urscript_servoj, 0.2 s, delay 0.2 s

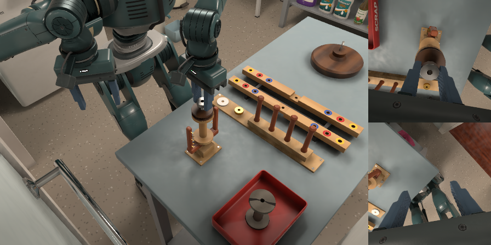R joints 112 80 -88 127 -72 106 -95, 317 -325 268, 0 0 -100, -58 -81 -1, 68. L joints 118 -14 -118 66 -48 74 153, 446 -124 209, 0 0 -100, -100 6 0, 29. Torso joints 400. Base. Camera 820 -498 736, -51 42 -75, 69 73 -6
servoj([1.9624, 1.3986, -1.5334, 2.2151, -1.2523, 1.8582, -1.6565]) # right
rq_move(98) # right
servoj([2.0679, -0.2448, -2.0623, 1.1439, -0.8460, 1.2880, 2.6629]) # left
rq_move(189) # left
set_torso([0.400])
set_base([0.000, 0.000, 0.0000])

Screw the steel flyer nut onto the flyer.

servoj([2.0523, -0.2461, -2.0678, 1.1489, -0.8580, 1.2746, 2.6423]) # left
rq_move(221) # left
set_base([0.000, 0.000, 0.0001])
